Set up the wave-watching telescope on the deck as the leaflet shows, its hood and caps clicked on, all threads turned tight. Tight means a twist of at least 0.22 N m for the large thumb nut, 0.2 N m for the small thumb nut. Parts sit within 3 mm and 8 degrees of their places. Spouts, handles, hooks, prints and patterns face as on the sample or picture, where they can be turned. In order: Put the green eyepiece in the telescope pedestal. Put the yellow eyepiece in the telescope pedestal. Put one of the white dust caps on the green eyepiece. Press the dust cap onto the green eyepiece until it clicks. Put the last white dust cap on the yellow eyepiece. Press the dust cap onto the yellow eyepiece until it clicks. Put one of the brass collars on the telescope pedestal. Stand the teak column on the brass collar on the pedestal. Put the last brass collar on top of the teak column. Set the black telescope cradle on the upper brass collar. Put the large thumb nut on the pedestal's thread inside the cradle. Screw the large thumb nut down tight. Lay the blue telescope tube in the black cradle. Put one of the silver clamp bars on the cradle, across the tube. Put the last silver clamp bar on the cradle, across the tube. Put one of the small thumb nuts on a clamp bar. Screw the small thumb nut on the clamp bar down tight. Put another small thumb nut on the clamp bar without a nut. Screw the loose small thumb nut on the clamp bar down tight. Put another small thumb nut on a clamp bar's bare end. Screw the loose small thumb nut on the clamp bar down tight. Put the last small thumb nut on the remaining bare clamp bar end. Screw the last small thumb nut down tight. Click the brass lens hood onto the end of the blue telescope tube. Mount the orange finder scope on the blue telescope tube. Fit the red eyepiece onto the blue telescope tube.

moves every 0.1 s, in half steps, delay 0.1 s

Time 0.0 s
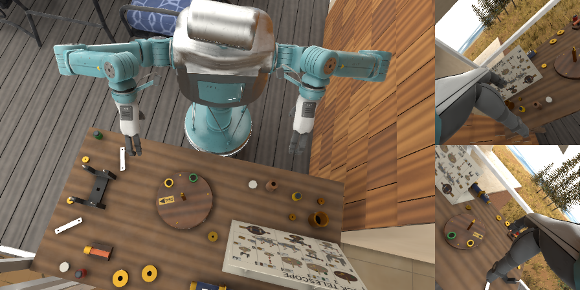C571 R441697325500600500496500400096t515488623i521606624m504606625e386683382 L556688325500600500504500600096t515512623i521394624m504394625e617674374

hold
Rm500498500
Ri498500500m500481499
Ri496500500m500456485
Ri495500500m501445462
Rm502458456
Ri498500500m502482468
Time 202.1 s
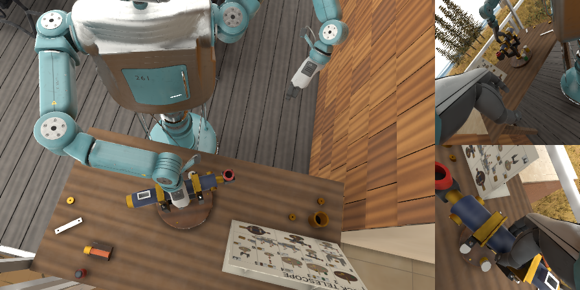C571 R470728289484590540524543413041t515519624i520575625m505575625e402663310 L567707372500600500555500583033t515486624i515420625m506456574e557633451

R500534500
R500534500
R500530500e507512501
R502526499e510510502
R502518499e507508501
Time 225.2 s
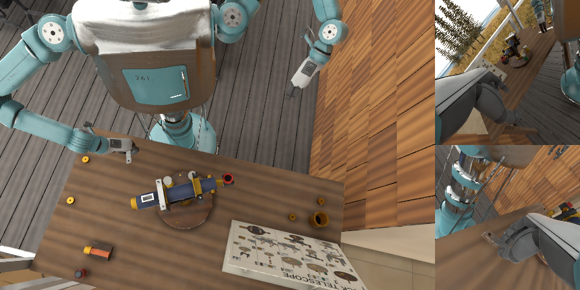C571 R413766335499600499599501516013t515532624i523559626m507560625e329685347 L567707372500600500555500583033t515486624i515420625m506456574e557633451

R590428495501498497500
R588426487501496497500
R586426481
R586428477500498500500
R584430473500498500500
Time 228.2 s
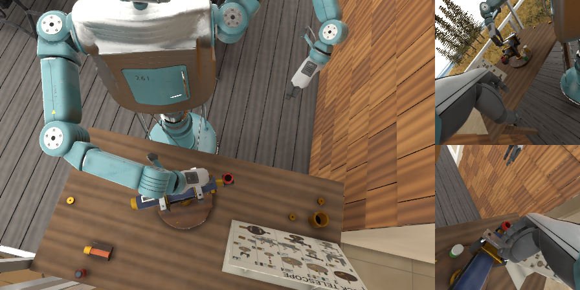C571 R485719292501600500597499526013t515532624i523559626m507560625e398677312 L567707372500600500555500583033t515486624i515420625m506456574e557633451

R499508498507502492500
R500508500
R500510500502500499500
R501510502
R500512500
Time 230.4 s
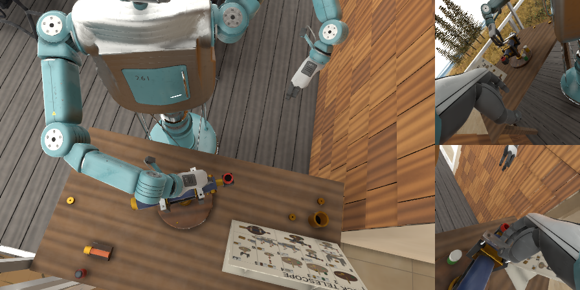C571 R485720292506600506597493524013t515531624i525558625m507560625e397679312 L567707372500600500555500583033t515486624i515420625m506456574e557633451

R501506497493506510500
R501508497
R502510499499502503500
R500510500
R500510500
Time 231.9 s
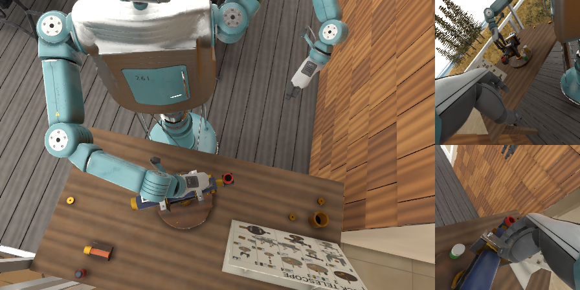C571 R485728292501600503598498521013t515531624i525558625m507560625e398681313 L567707372500600500555500583033t515486624i515420625m506456574e557633451

hold
R500500500i497488495m499494498
hold
hold
hold
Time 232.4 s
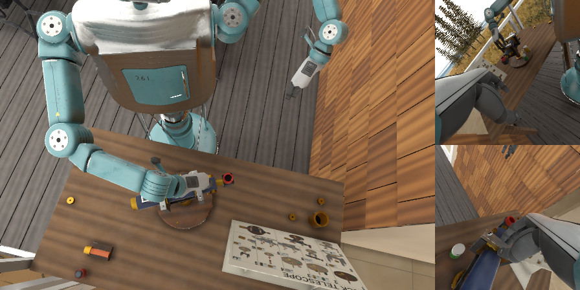C571 R486728292501600503598499521013t515531624i524558625m506560625e398682313 L567707372500600500555500583033t515486624i515420625m506456574e557633451

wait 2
Rt503512497i498492497m500496498
R500502500t501503500i500498500m500499500
Rt500499500i500501500m500501500
R500500500t500499500i500501500m500502500
Rt500498500i500502500m500502500
R499496498t500497500i500502500m500502500
R500486500t500495500i500507500m500505500
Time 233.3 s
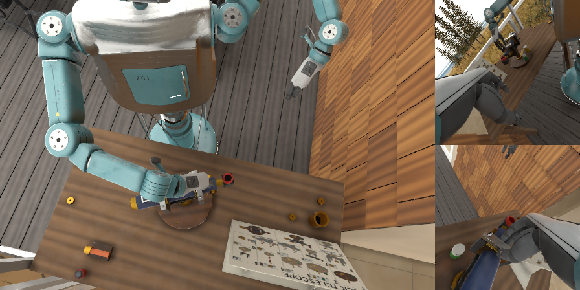C571 R486728292501600503598499521017t515529625i524561626m506562626e398682313 L567707372500600500555500583033t515486624i515420625m506456574e557633451

R500478500
R500474500t500499500
R500478500
R500488500
R500496500
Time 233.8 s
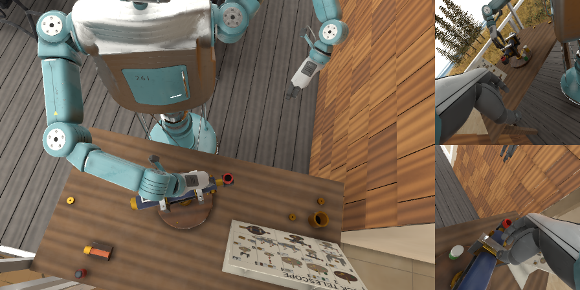C571 R485723292501600502598498521027t515526625i524567626m506567626e398679312 L567707372500600500555500583033t515486624i515420625m506456574e557633451

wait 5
Rt500499500i499502500m500500499
Rt500491502i498511502m499492494
Rt500478502i496525502m499479476
Rt501468499i496532498m500478462
Rt501471497i495526496m501487459
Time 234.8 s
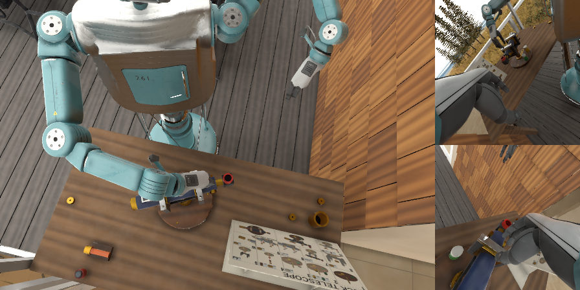C571 R485722292501600503598498521036t515517626i522580628m505557617e398679312 L567707372500600500555500583033t515486624i515420625m506456574e557633451

Ri495514496m501497477
Rm500499490
Rm500500495
hold
R498496496500504500500t499509501i499495501
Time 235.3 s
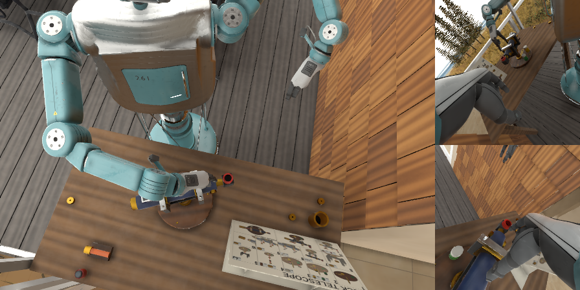C571 R485722292501600503598498521071t515489623i516605624m506543578e398679312 L567707372500600500555500583033t515486624i515420625m506456574e557633451

R492490493498514501500t499515501i499489502
R480478480498524501500t500515501i500485501
R464464468500532500500t500512500i500486500
R454462457500538500500t500512500i500489500
R454472455500538500500t500514500i500488500
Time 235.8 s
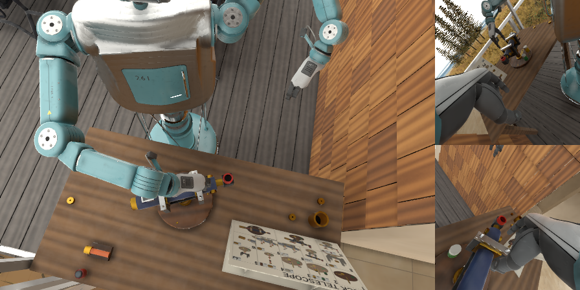C571 R482718288501600502600499506047t515504624i515590625m506544574e392677311 L567707372500600500555500583033t515486624i515420625m506456574e557633451

R461484463500534500500t500507500
R477492478500526500500t500504500i500495500m500500499
R489498490498516501500t500499500m501500500
R497500497500508500500t500502500i500496500m501500500
Rt500503500m500500501
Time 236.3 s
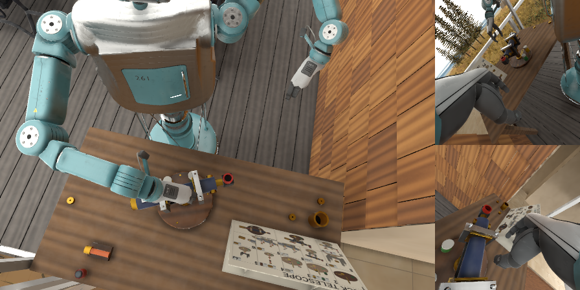C571 R474714280501600501598499480031t515516625i515579625m506544574e384675311 L567707372500600500555500583033t515486624i515420625m506456574e557633451

R501500502500500500500m499500500
Rt501510499i501490499m499500498
Rt500502500i500498500m500500499
Ri500501500m500500501 B503503507
Ri499504500 B507507519
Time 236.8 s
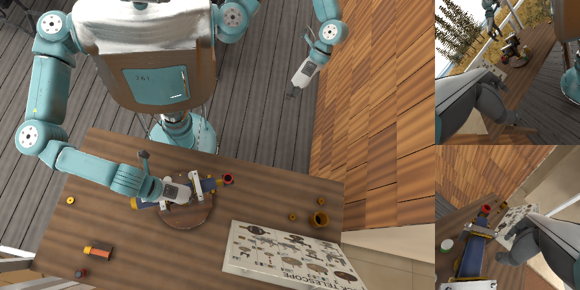C571 R473714280501600501598499479019t516522624i516570625m506544573e383675311 L567707372500600500555500583033t515486624i515420625m506456574e557633451

R504502498t500498500m500500501 B511513532
B516518544
B520523555
B522527563
B524529569
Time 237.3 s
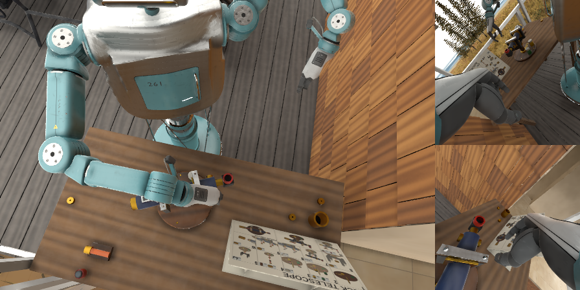C571 R498714279501600501600499492025t515519624i515574625m506544575e405675297 L578707382500600500544500590033t515486624i515420625m506456574e558633459

B525531574
B526531576
B525531574
B524530571
B522527565
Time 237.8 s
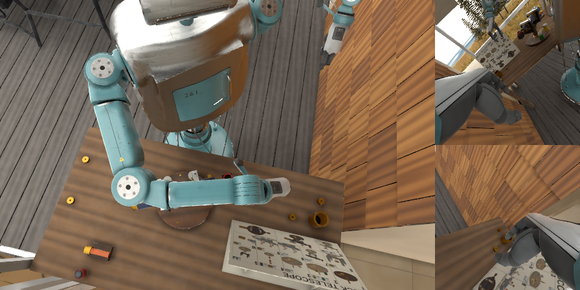C571 R548714287501600502598499519025t515519624i515574625m506544575e454675279 L598707408500600500518500598033t515486624i515420625m506456574e557633476

B520523557
B517519547
B513515536
B508509523
B503504510
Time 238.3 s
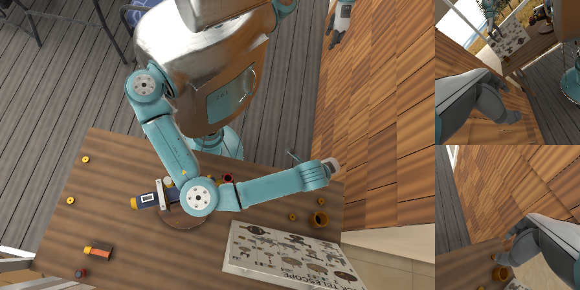C571 R583714301500600502592499539025t515519624i515574625m506544575e492675275 L607707430500600500498500600033t515486624i515420625m506456574e553633489

hold
hold
hold
hold
hold
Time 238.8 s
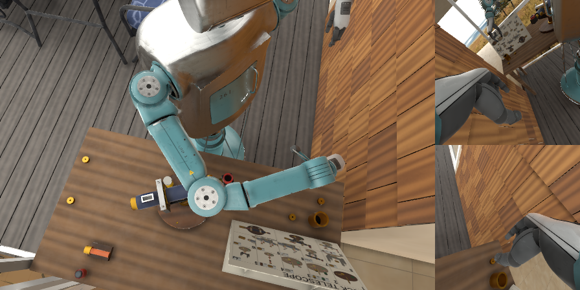C571 R585714303501600502592499540025t515519624i515574625m506544575e495675275 L607707432500600500496500600033t515486624i515420625m506456574e553633490

hold
R498514490500508500500
R495532478500518500500
R491556460500526500500
R486574445498528501500
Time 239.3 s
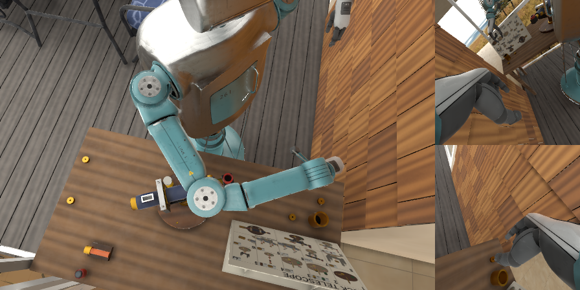C571 R585717301501600502594499535025t515519624i515574625m506544575e493676274 L607707432500600500496500600033t515486624i515420625m506456574e553633490

R483588438498528501500
R485590437498528501500
R486590440500528500500
R487590442500528500500
R486592445497528499500e486534508
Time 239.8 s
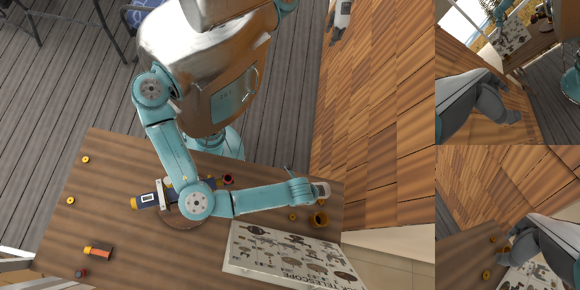C571 R581738286500600501599500510025t515519624i515574625m506544575e486686274 L607707432500600500496500600033t515486624i515420625m506456574e553633490

R488594448497528499500
R488596455498528501500
R491594465500526500500
R495576478498520501500
R498552490498514501500
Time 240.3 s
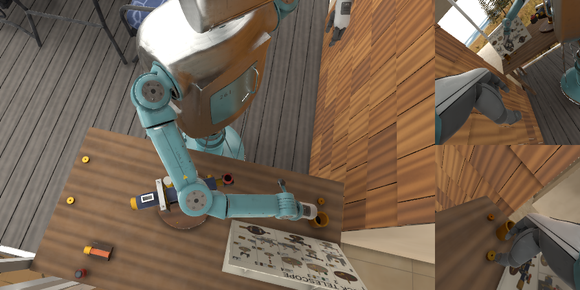C571 R578763273500600501599500486025t515519624i515574625m506544575e485696278 L607707432500600500496500600033t515486624i515420625m506456574e553633490

R500526496
hold
R500500500499500498500
hold
hold
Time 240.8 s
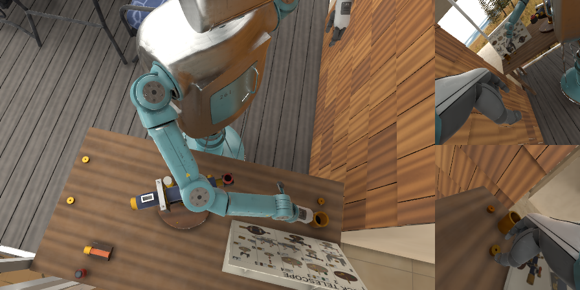C571 R578770272500600500598500480025t515519624i515574625m506544575e486699281 L607707432500600500496500600033t515486624i515420625m506456574e553633490

hold
hold
R500522500
R501542497t500503500i500498500
R499550498t500509500i500493500
R501542497t500512500i500489500
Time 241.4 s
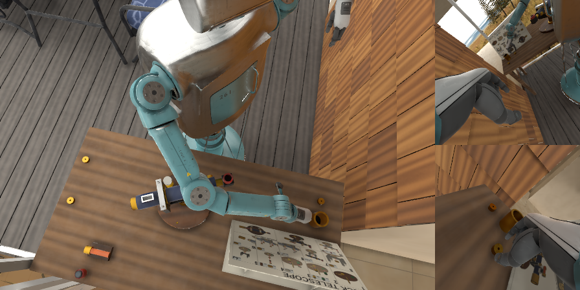C571 R578774272500600500598500480024t515520624i515574625m506543575e487701283 L607707432500600500496500600033t515486624i515420625m506456574e553633490

R500528500t500511500i500489500
R500510500500502500500t500503499i500498499
Rt501506498i501495498m500500498
Rt501510497i502490497m500500497
Rt501511497i502489497m500500497
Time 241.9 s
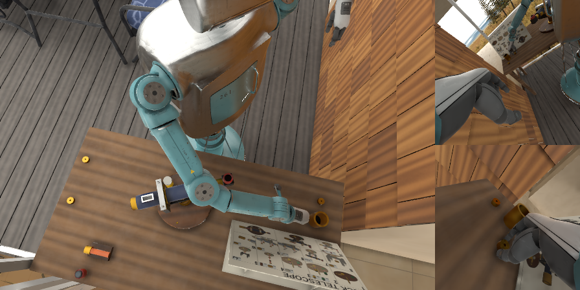C571 R578780272500600500598500479011t515529624i515566625m506544574e489703286 L607707432500600500496500600033t515486624i515420625m506456574e553633490

Rt501511497i502488497m500500497
Ri501489497m500500497
Rm500500497
Rt501511497m500500497
hold
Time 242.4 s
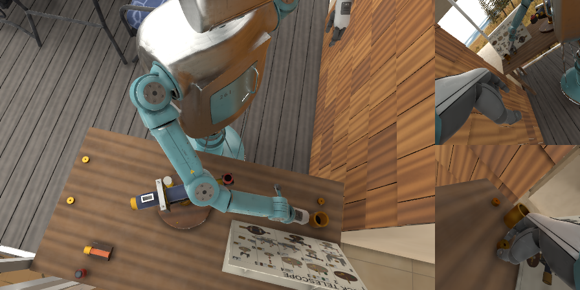C571 R578780272500600500598500479010t515529624i516565625m506544569e489703286 L607707432500600500496500600033t515486624i515420625m506456574e553633490

Rm500500497
hold
Rm500500497
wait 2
R500478500m500501498
R496456500500498500500
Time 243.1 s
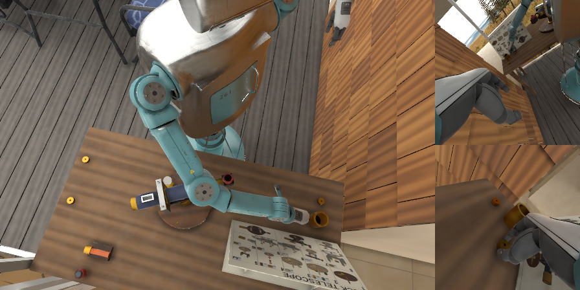C571 R578780272500600500598500479010t515529624i515565625m506544564e489703286 L607707432500600500496500600033t515486624i515420625m506456574e553633490

R485450500500488500500e471474465
R467456504500476500500
R442448508501468502500
R423436510501464502500
R411430512502462499500
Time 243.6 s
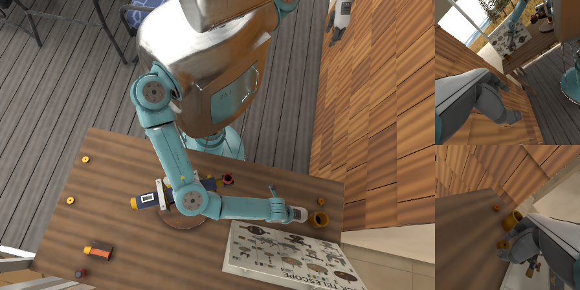C571 R572768272500600500600500493011t515529624i515565625m506545562e479697277 L607707432500600500496500600033t515486624i515420625m506456574e553633490

R406428511502460499500
R406430511503460501500
R408430511501462502500
R406432511501462502500
R405430512503460501500
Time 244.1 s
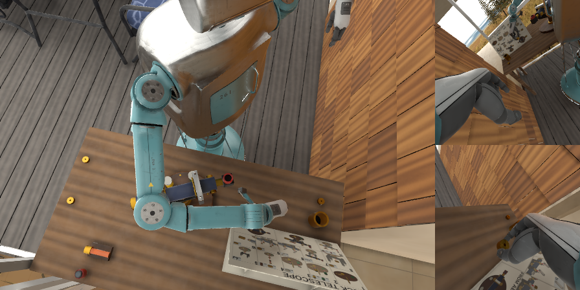C571 R551752275500600500597500523011t515529624i515565625m506545562e456686268 L607707432500600500496500600033t515486624i515420625m506456574e553633490

R405432512503460501500
R405434512503462501500
R405434512500462500500
R404436510500460500500
R402438511501460502500
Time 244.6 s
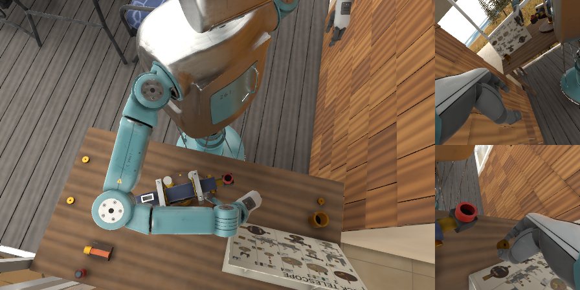C571 R524733278500600500582500557011t516529624i515565625m506545562e435676267 L607707432500600500496500600033t515486624i515420625m506456574e553633490

R402440511503460501500
R400444512503462501500
R398450513501462502500
R408466511501462502500
R424484508501464502500
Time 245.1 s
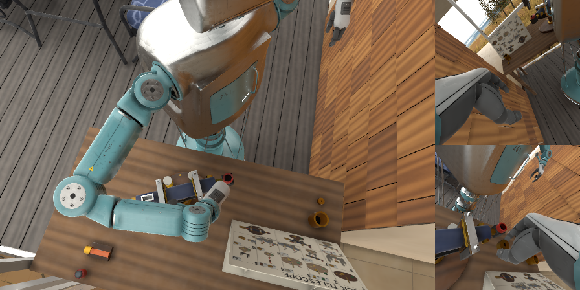C571 R498718281500600500559500581011t516529624i515565625m506545562e418666273 L607707432500600500496500600033t515486624i515420625m506456574e553633490

R453506503501476502500
R481520502501488502500
R496518500
hold
R502502499500500500500
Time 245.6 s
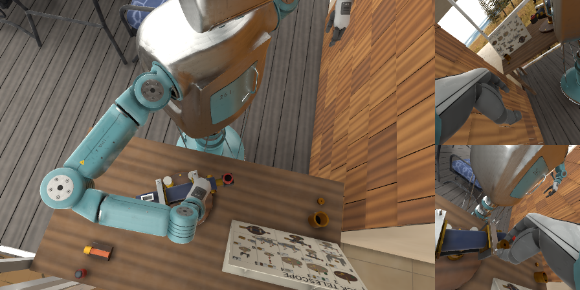C571 R487719282500600500543500590011t515529624i515565625m506545562e413664276 L607707432500600500496500600033t515486624i515420625m506456574e553633490

R500500500
R500500500
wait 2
R500502500
R502506499
R502510499
R500512500
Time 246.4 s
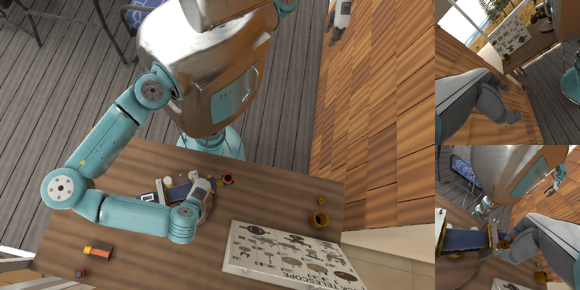C571 R487720282500600500543500590011t515529624i515565625m506545562e413665276 L607707432500600500496500600033t515486624i515420625m506456574e553633490

R500510500
R500510500
R500510500
R500512500
R500512500
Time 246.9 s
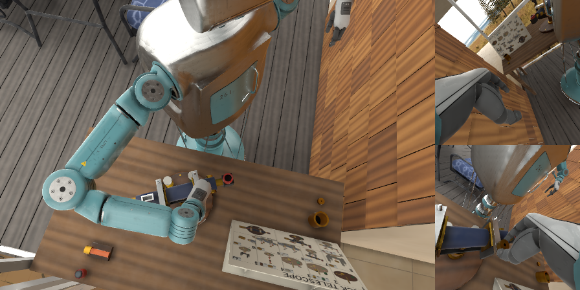C571 R488723282500600500543500590011t515529624i515565625m506545562e413665276 L607707432500600500496500600033t515486624i515420625m506456574e553633490

R500510500
R500508500
hold
R500500500
hold
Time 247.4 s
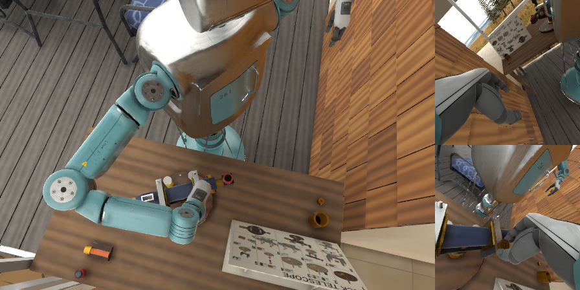C571 R487725282500600500543500590011t516529624i515565625m506545562e413666276 L607707432500600500496500600033t515486624i515420625m506456574e553633490

R500500500
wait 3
R500500500500524500500t500513496i502487496
R500500500498550501500t500515496i502485496
R500500500498566501500
R500500500500570500500
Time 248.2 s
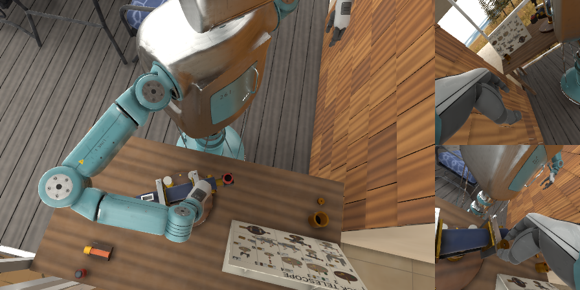C571 R487724282499600500557501582010t515530624i515565625m506545562e410664278 L607707432500600500496500600033t515486624i515420625m506456574e553633490

R500500500499570498500
R499502498499570498500t501512497i502489497
R499502498500568500500t501504499i501496499
R502500499500558500500t500499500i500501500
R502502499501522497500t500499500
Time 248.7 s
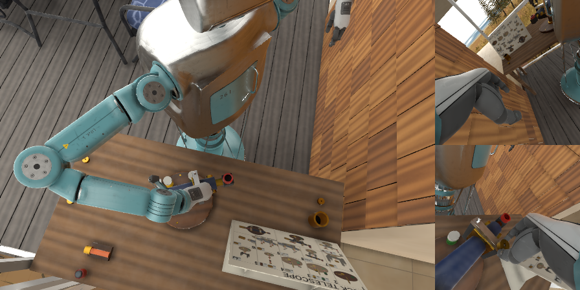C571 R487724282499600500594501534011t514529624i515565625m506545562e400655287 L607707432500600500496500600033t515486624i515420625m506456574e553633490

R500504500501482497500t500498500i499502500
R500504500500440500500t501498500i500502500
R500502500500412500500t500494500i500506500m500500502
R502500499502398499500t500494500m500499506
R502498499502396499500t500496500i500503500m500498507
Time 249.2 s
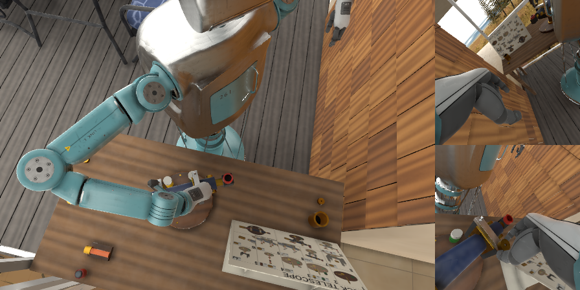C571 R487725282500600500583500555017t515525624i515569625m506545563e403658284 L607707432500600500496500600033t515486624i515420625m506456574e553633490

R501498502500396500500m500499507
R501500502498396501500m500500506e579540451
R500502500498396501500
R501500497498396501500
R500500500499398503500m500500501
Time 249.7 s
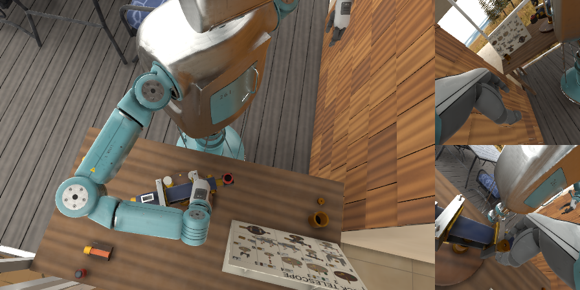C571 R488725282501600500506500600022t514521624i515572625m506543573e421670272 L607707432500600500496500600033t515486624i515420625m506456574e553633490

R500500500498398501500m500500501e576516475
R500500500498396501500e568490476
R500500500498396501500e566464477
R500500500500398500500e561446479
R500500500500398500500t501503500i500498500e556438484
